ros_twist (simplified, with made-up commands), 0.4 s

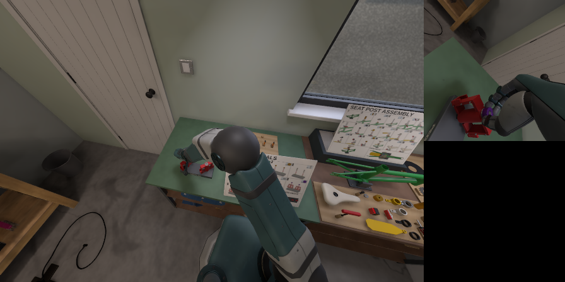R 335 533 132, 30 -3 -95, 9 100 0, 11, tips 16 31 124, 25 57 125, 6 56 125. Base. Head 25 52. Camera 8 205 858, 56 26 -79, 42 -91 0

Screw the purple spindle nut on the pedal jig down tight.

twist: {linear: {x: 0.006, y: 0.001, z: 0.002}, angular: {x: 0.15, y: 0.54, z: -0.73}}
gripper: {position: 0.000}
thumb: {thumb_x: 0.000, thumb_y: 0.000, thumb_z: 0.000}
index: {index_x: 0.000, index_y: 0.000, index_z: 0.000}
middle: {middle_x: 0.000, middle_y: 0.000, middle_z: 0.000}
cmd_vel: {linear: {x: 0.000, y: 0.000}, angular: {z: 0.000}}
head: {pan: 0.00, tilt: 0.00}
